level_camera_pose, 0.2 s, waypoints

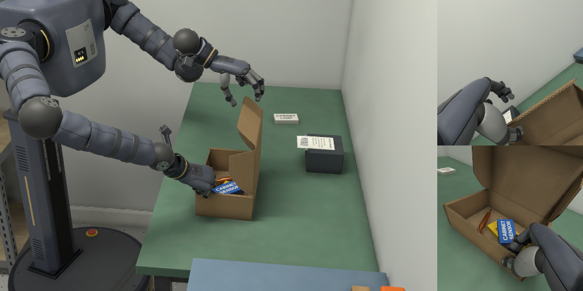R -35 928 1343, -1 92 40, 99 -3 11, 0, tips 17 39 124, 20 52 124, 7 49 124, -10 44 56, -24 41 52. L 86 689 1433, 36 93 -7, -91 37 18, 55, tips 15 -11 124, 24 -80 126, 6 -82 125, -10 -41 66, -21 -39 59. Base. Camera 1785, 1 50 86, 100 -2 0
R491732586499592540599497511000t500500500i500500500m500500500r500500500l500500500 L521672608536593493409537518055t500500500i500500500m500500500r500500500l500500500 B500500500

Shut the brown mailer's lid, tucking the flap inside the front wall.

R489738586495591542599500511000t503536481i500486493m497485491r500499500l502500500 L527668606525597495405525519056t500501500i500499500
